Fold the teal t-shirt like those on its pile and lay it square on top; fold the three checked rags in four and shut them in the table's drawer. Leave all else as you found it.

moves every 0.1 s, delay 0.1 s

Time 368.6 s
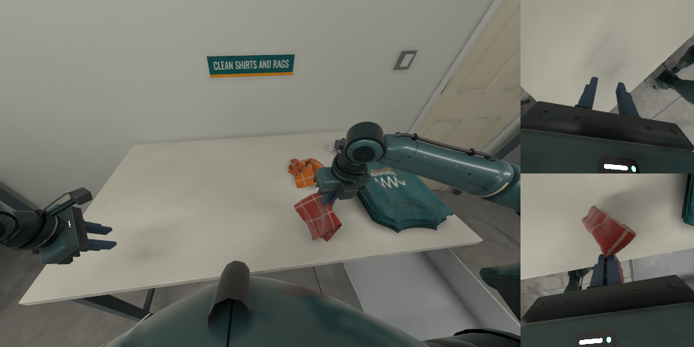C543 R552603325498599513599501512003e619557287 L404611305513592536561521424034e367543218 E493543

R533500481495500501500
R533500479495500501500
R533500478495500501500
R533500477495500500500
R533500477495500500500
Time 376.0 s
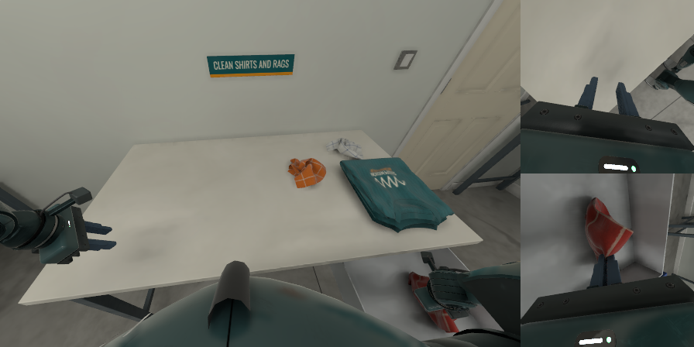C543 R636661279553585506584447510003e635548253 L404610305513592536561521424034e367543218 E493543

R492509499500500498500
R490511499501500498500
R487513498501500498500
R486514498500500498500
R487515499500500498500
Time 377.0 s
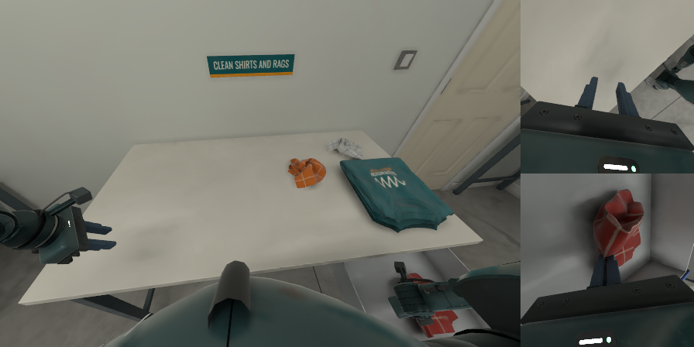C543 R625673277558581507581442510003e628563267 L404610305513592536561521424034e367542218 E493543

R491510499
R493508499
hold
hold
R500500500500500499500
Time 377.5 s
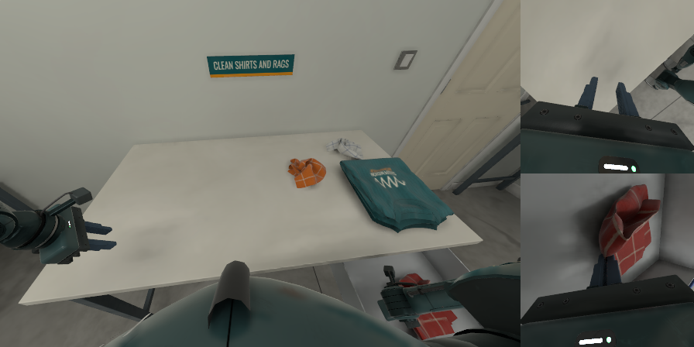C543 R620679277558581507580441510003e625569270 L404611305513592536561521424034e367543218 E493543

hold
hold
hold
R500500500500500500510
hold
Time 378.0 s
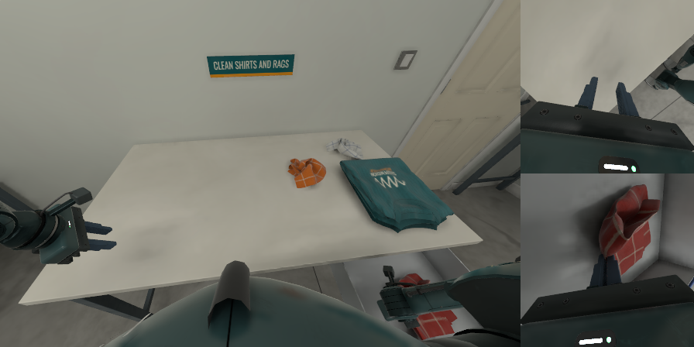C543 R620679277559581507580441510003e625570270 L404611305513592536561521424034e367543218 E493543

hold
hold
R500500500500500500505
R499498500
R497495500
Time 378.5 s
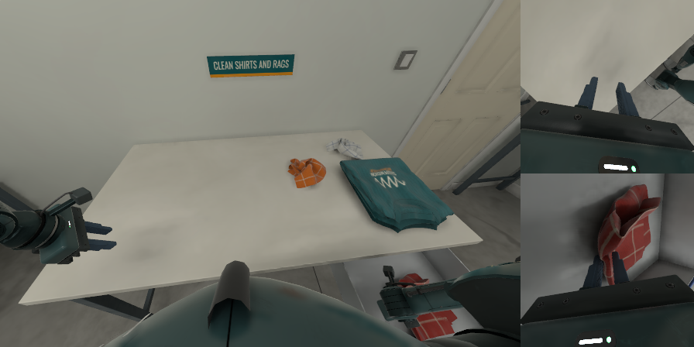C543 R620679277559581507580441510018e625570270 L404611305513592536561521424034e367543218 E493543

R496491500
R495489499
R497492499
hold
hold
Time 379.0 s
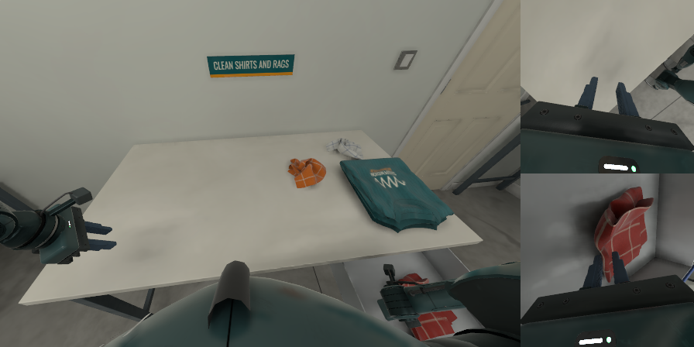C543 R618675276559581507580441510018e626567269 L404611305513592536561521424034e367543218 E493543

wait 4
R499494500500500503504
R499488500499500505508
R501482501499500507500
R502479501499500510504
R503478500499500512500
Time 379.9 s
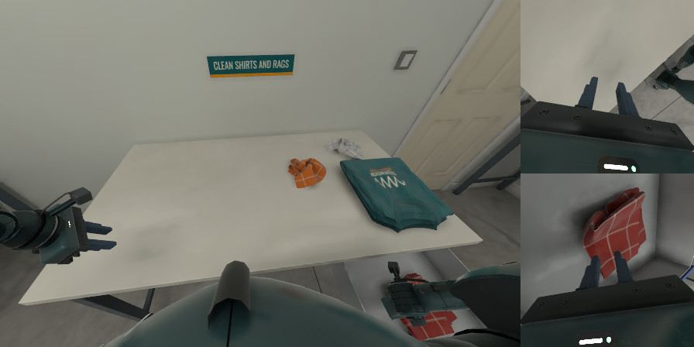C543 R618670276553584506584446510026e629562265 L404611305513592536561521424034e367543218 E493543

R504479501499500513503
R507481502498500513500
R509482503498500513503
R512484504498500513500
R515486505499500513500
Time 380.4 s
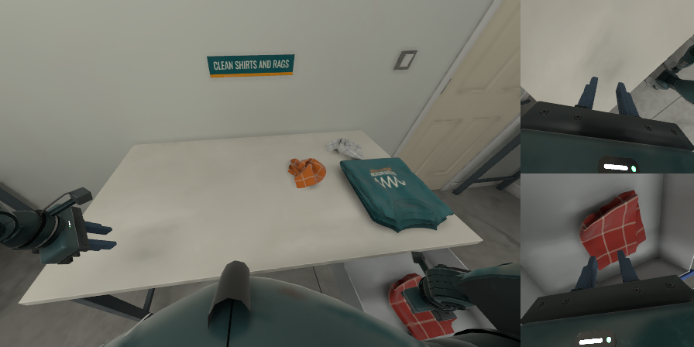C543 R620660277535594503593465511036e635545249 L404611305513592536561521424034e367543218 E493543

R517489507499500512500
R518491507499500511504
R516494505499499509500
R512496504499499507500
R506498503
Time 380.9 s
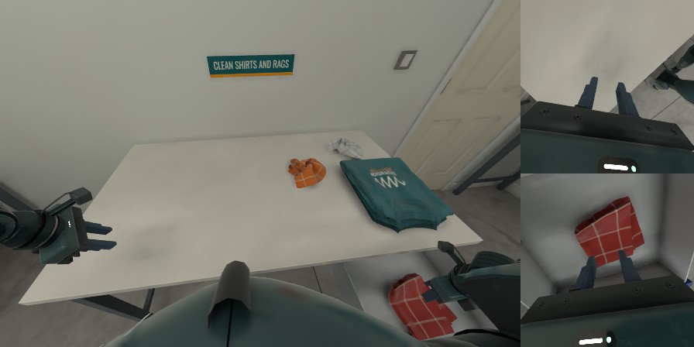C543 R629654280512599501599488512040e636537240 L404611305513592536561521424034e367543218 E493543

R502500501500500501500
hold
hold
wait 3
R499500500
hold
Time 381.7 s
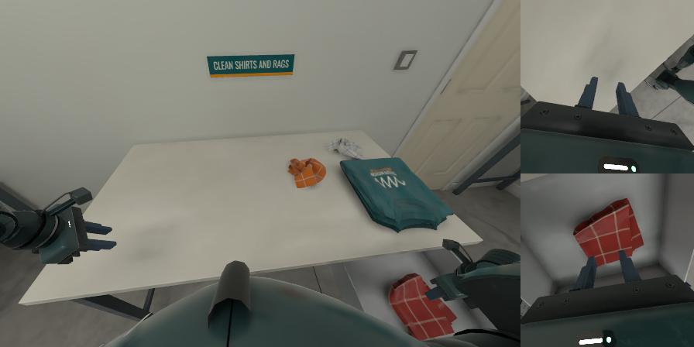C543 R631653280509600501599491512040e636536239 L404611305513592536561521424034e367543218 E493543

hold
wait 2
R500500502 B498500500
R499500504 B496499500
R498500505 B494499500
R498500507 B493499500
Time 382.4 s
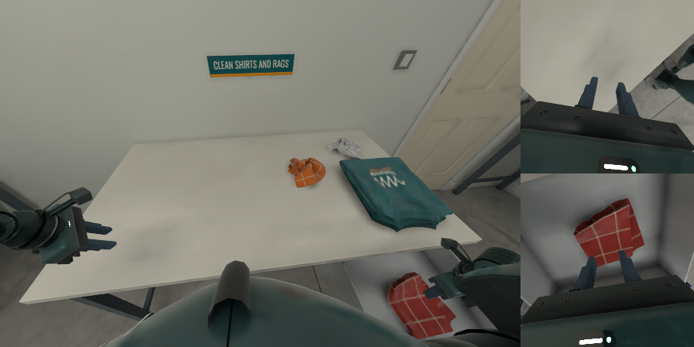C543 R630653282509600501599491512040e636537240 L404611305513592536561521424034e367543218 E493543

R498500509 B491499500
R498500510 B490498501
R497500511 B488498501
R496500512 B487498500
R496500513 B486498500
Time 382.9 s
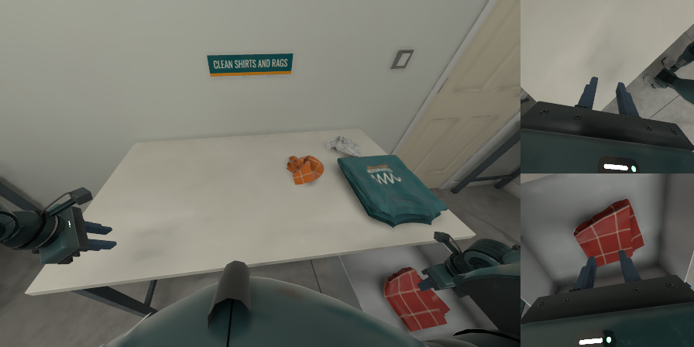C543 R629653287509600501599491512040e635539243 L404611305513592536561521424034e367543219 E493543

R496500514 B485498500
R496500515 B484497501
R496500515 B484497500
R496500516 B484497500
R496500516500501500500 B484498500
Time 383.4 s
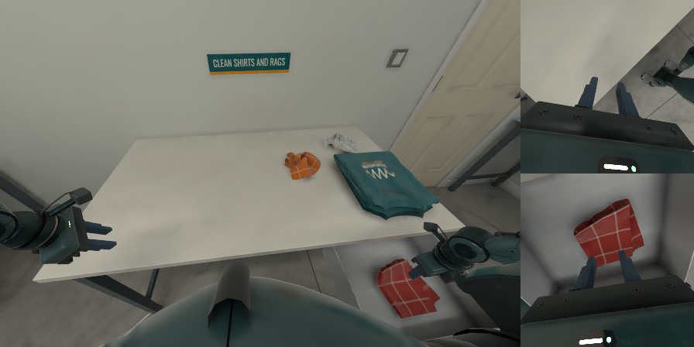C543 R627653294509600501599491512040e636542247 L404611305513592536561521424034e367543218 E493543

R495499516 B484498501
R496499514 B484498501
R496500514 B485497501
R497500514 B486498500
R496500513 B487498500
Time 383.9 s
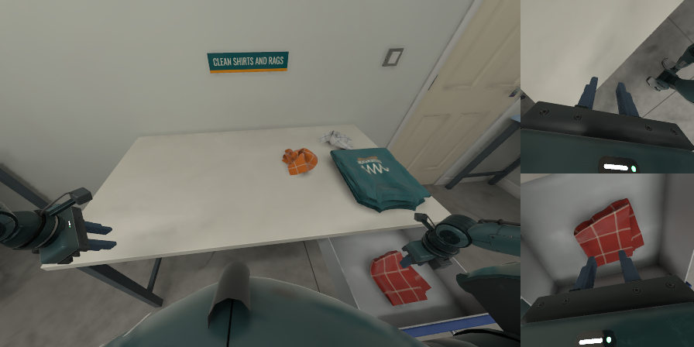C543 R625653303509600501599491511040e635545252 L404611305513592536561521424034e367543219 E493543

R497500511 B488498500
R497500509 B490498500
R498501508 B491499500
R498500507 B493499500
R498499506 B494499501
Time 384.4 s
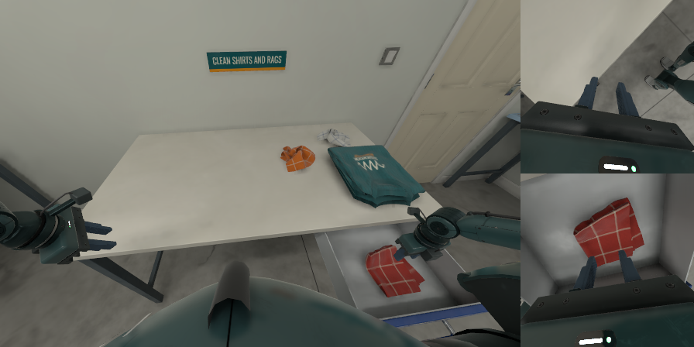C543 R624654308509600501599491511040e634547255 L404611305513592536561521424034e367543218 E493543

R499500504
B498500500
hold
hold
hold
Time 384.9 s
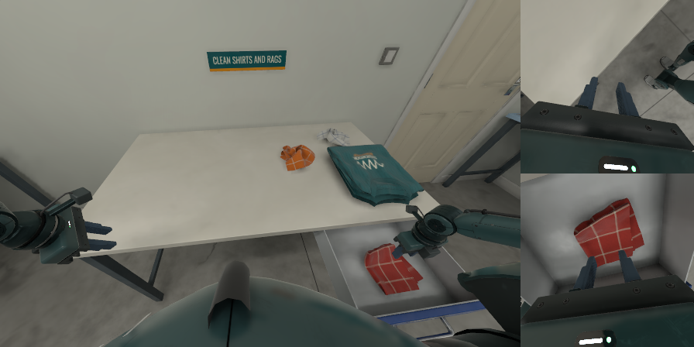C543 R623653309509600501599491511040e634548256 L404611305513592536561521424034e367543218 E493543

R500500500
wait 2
R501500500500497500500
R503500500501493499500
R505500501502489499500
R506501501502486499500
R507501501502483498500
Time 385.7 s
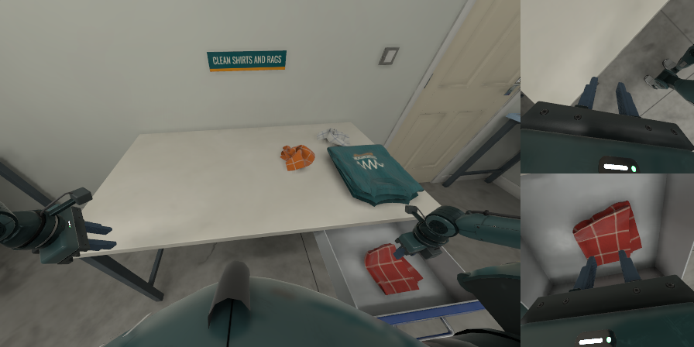C543 R624653309510599503597490521040e634547255 L404611305513592536561521424034e367543218 E493543

R507502501502482498500
R507502501503482498500
R507502502503482498500
R506502503502482498500
R506502504502482498500
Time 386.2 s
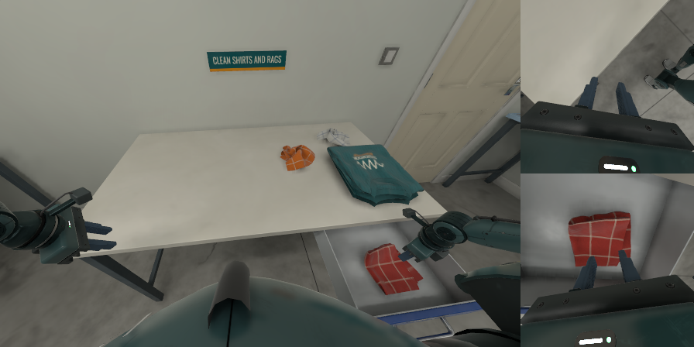C543 R628654310511599511585485550040e635546253 L404611305513592536561521424034e367543218 E493543

R507503503503482498500
R507503503503482498500
R507503503503482498500
R506503504502482499503
R506504504502482498500
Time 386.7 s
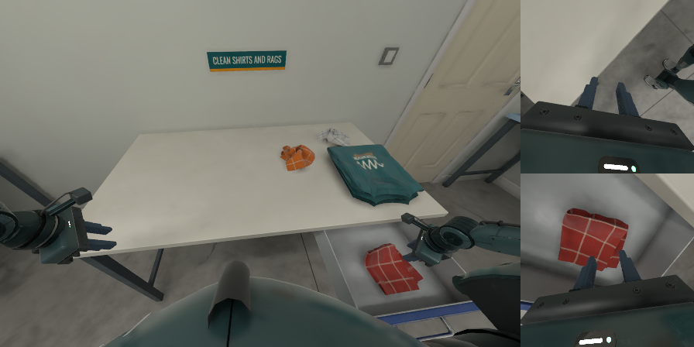C543 R631656312509598518563480575040e635546253 L404611305513592536561521424034e367543218 E493543

R506505505503482498500
R506506505503482498500
R506506506502483498500
R506508508502482498500
R506509510503482498500
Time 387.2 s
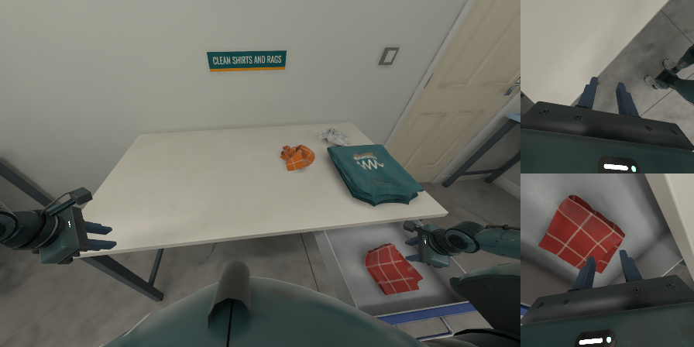C543 R635658314506597525535475590043e635547254 L404611305513592536561521424034e367543218 E493543

R506510511503482498500
R505511511502482498500
R505511511502483498500
R505511511502484499500
R504509509502487499500
